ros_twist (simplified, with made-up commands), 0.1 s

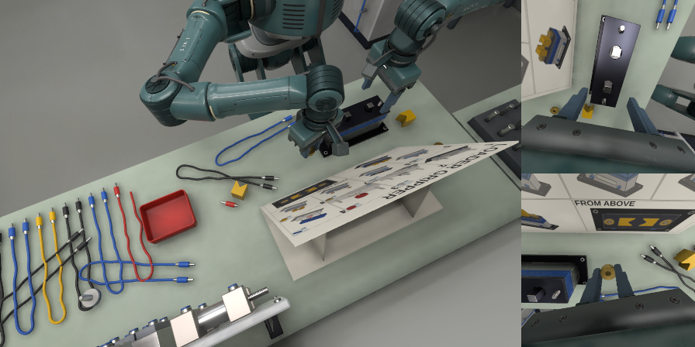R 440 -163 98, 1 1 -100, 25 -97 -1, 24. L 391 40 135, -1 0 -100, -100 0 1, 71. Base. Camera 693 -380 667, -39 13 -91, 40 92 -4

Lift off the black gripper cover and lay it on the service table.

right_twist: {linear: {x: 0.041, y: -0.087, z: -0.049}, angular: {x: 0.00, y: 0.01, z: -0.59}}
right_gripper: {position: 0.000}
left_twist: {linear: {x: 0.003, y: -0.125, z: -0.007}, angular: {x: 0.00, y: 0.00, z: 0.00}}
left_gripper: {position: 0.071}
cmd_vel: {linear: {x: 0.000, y: 0.000}, angular: {z: 0.00}}
